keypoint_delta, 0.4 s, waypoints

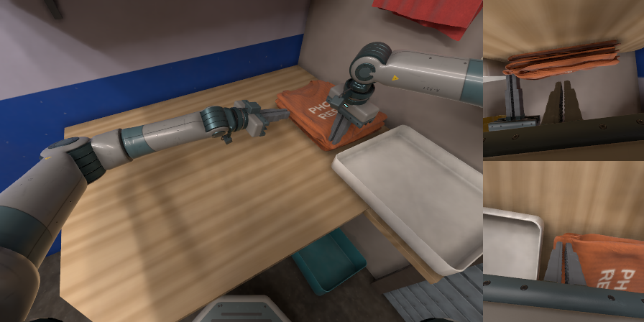R 302 483 495, 5 99 9, -48 -6 87, 6. L 143 444 575, 84 26 47, -49 -1 87, 5. Base. Head 0 50. Camera 1346, 0 77 64, 100 0 0

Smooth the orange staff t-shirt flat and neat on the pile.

R501507499501501496497501504 L500500500498500504503500496 B500500500
